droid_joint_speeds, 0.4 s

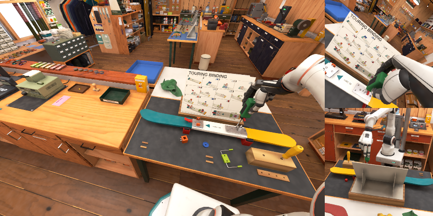R joints 16 -6 106 2 55 -46, 583 -79 275, -2 -3 -100, 99 14 -3, 35, tips 21 38 176, 33 95 178, 8 95 178, -15 61 79, -31 59 73. Torso joints 472. Base. Camera 18 186 700, 66 25 -70, 36 -93 0

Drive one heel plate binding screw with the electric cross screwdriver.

[-0.04, 0.03, 0.04, 0.02, -0.10, 0.05, 0.85, 0.000, 0.000, 0.000, 0.000, 0.000, 0.000, 0.000, 0.000, 0.000, 0.000, 0.000, 0.000, 0.000, 0.000, 0.000, 0.000, 0.000, 0.000, 0.000]
